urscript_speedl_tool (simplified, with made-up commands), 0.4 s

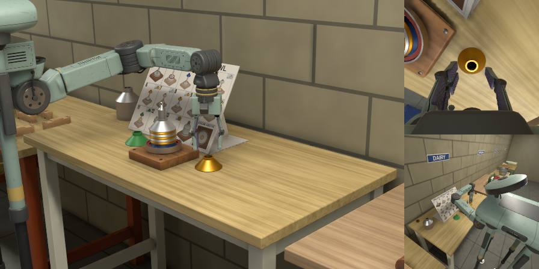R 2 568 1687, 0 100 0, 99 0 -12, 58. Base. Camera 645, -1 31 95, 100 3 0

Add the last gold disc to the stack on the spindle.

speedl(in_tool([-0.001, 0.000, 0.060, 0.00, 0.00, 0.00]), a=5)
rq_move(164)
set_base([0.000, 0.000, 0.000])
